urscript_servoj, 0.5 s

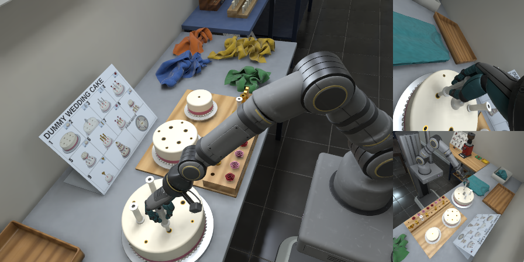R joints -28 31 -1 102 15 10 -17, 511 256 181, 0 0 -100, 86 51 0, 10, tips 13 28 104, 21 49 105, 5 52 105. Torso joints 588. Base. Camera 183 552 902, 37 -60 -71, -90 -42 -11
servoj([-0.4957, 0.5382, -0.0214, 1.7849, 0.2592, 0.1771, -0.2990])
rq_move(224)
set_thumb([0.013, 0.028, 0.104])
set_index([0.021, 0.049, 0.105])
set_middle([0.005, 0.052, 0.105])
set_torso([0.588])
set_base([0.000, 0.000, 0.0000])

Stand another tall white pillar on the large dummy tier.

servoj([-0.4874, 0.5599, -0.0050, 1.8170, 0.2575, 0.1046, -0.3067])
rq_move(255)
set_thumb([0.014, 0.041, 0.100])
set_index([0.019, 0.043, 0.103])
set_middle([0.005, 0.045, 0.102])
set_base([0.000, 0.000, -0.0001])
